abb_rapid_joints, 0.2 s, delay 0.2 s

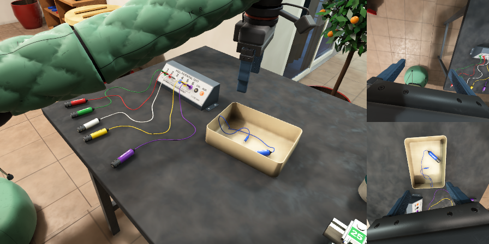R joints 73 56 -50 57 67 -105 59, 879 -767 188, 0 0 -100, -91 -42 0, 89. L joints 100 17 -86 80 98 -98 64, 854 -67 309, 0 0 -100, 0 -100 0, 110. Torso joints 608. Camera 463 -1072 455, 47 62 -63, 80 -60 1
T_ROB_R: MoveAbsJ [73.0,56.2,-49.5,56.6,66.8,-105.2,58.9], vmax, fine, tool0;
T_ROB_R: g_MoveTo 89.5;
T_ROB_L: MoveAbsJ [99.9,17.0,-86.2,80.1,97.8,-97.8,63.9], vmax, fine, tool0;
T_ROB_L: g_MoveTo 110.0;
Set_torso [608.1];

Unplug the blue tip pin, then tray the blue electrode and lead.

T_ROB_R: MoveAbsJ [70.0,57.1,-48.6,59.4,67.6,-104.2,63.4], vmax, fine, tool0;
T_ROB_R: g_MoveTo 59.5;
